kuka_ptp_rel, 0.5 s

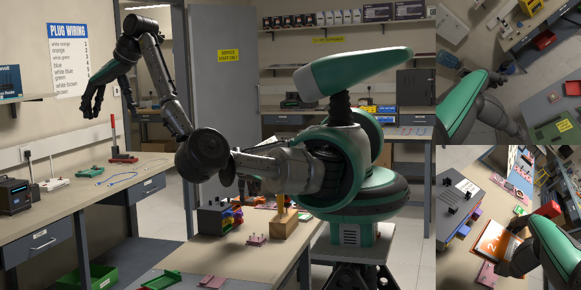R joints 74 67 -86 82 51 -93 116, 472 -528 165, 1 -1 -100, -12 -99 0, 70, tips 15 5 125, 23 90 126, 6 90 125, -10 43 56, -22 42 51. L joints 105 48 -45 78 69 -113 19, 484 327 624, 0 0 -100, -100 1 0, 96, tips 15 12 123, 21 -106 124, 4 -106 125, -13 -107 122, -28 -104 102. Torso joints 406. Base. Camera -252 1410 763, 39 -90 -18, -92 -39 -6

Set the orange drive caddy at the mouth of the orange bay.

R: PTP_REL {A1 0.06, A2 0.17, A3 0.02, A4 0.50, A5 -0.04, A6 -0.25, A7 0.24}
R: GRIP(55.7)
L: PTP_REL {A1 -0.09, A2 0.32, A3 0.15, A4 0.18, A5 0.15, A6 -0.02, A7 -0.08}
SET_base({forward 36.6, left -53.1, turn_left -0.07})
